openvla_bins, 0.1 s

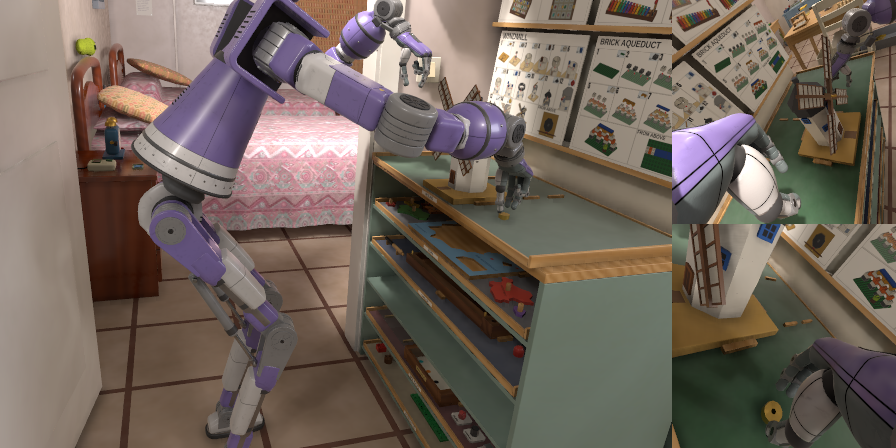R 406 -45 1302, -5 94 35, 69 -22 69, 37, tips 15 21 124, 24 73 125, 6 73 125, -10 40 66. L 225 -411 1579, -5 94 35, -88 -21 43, 16, tips 15 -25 124, 15 -69 126, 6 -43 74, -10 -40 66. Base. Camera 1235, 5 -94 -35

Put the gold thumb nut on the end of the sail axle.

128 132 130 128 128 128 90 128 129 127 128 128 128 128 128 128 128 128 128 128 128 128 128 128 128 42 128 128 128 128 128 128 128 128 128 128 128 128 128 128 128
